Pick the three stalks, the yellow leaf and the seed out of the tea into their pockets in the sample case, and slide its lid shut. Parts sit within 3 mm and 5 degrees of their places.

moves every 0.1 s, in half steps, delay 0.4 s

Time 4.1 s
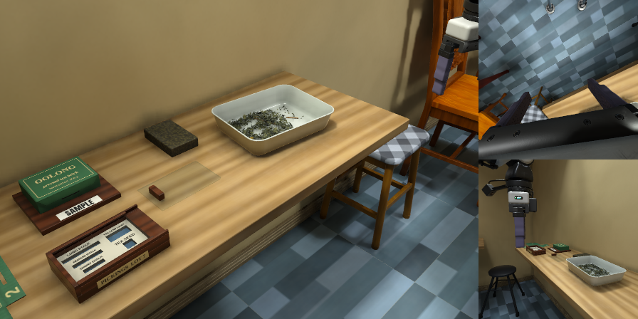C535 R606592441500600500410500457110e676552387

hold
B505500500
B516500500
B531500500
B545500501
B555500501
B558500501
B556500500
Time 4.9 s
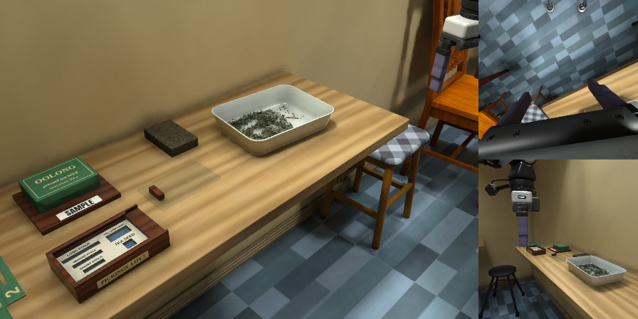C535 R605591444500600500410500457110e675552389

B548500500
B536500501
B520500501
hold
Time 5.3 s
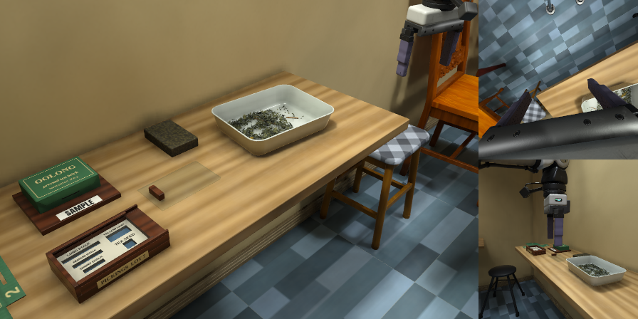C535 R594592465500600500410500456110e666552408

hold
hold
hold
hold
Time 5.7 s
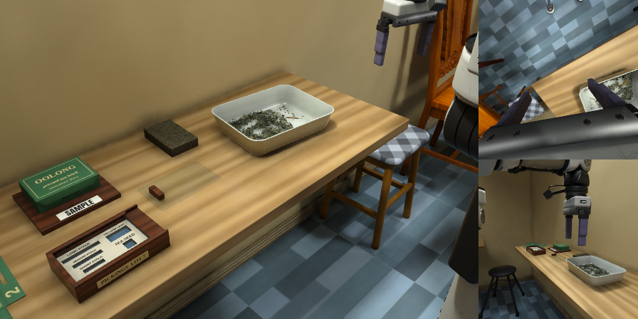C535 R588592477500600500410500456110e658552423

hold
hold
R488504504
R474510511
